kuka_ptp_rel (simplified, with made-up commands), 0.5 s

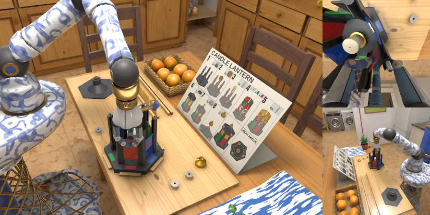R joints 30 52 -71 104 55 66 25, 152 -448 138, 0 -1 -100, -82 -57 0, 0, tips 0 -10 145, 5 4 145, -5 4 145. Torso joints 499. Base. Camera -291 -900 763, 63 47 -61, 62 -79 3

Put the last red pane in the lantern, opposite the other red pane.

PTP_REL {A1 0.86, A2 1.12, A3 1.89, A4 0.77, A5 1.56, A6 -1.93, A7 -0.97}
GRIP(5.9)
SET_thumb({thumb_x 0.0, thumb_y -24.2, thumb_z 11.8})
SET_index({index_x 26.4, index_y 15.9, index_z 20.1})
SET_middle({middle_x -26.4, middle_y 16.9, middle_z 21.2})
